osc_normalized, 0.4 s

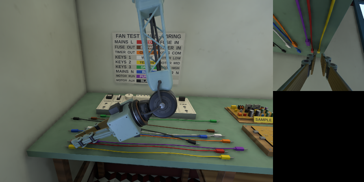R 604 -426 46, 87 -1 -50, 1 100 0, 20. Base. Camera 361 2 416, 8 -93 -36, -100 -8 1

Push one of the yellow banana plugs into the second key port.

[0.092, -0.001, -0.111, -0.006, 0.005, 0.009, 0.78, 0.000, 0.000, 0.000]
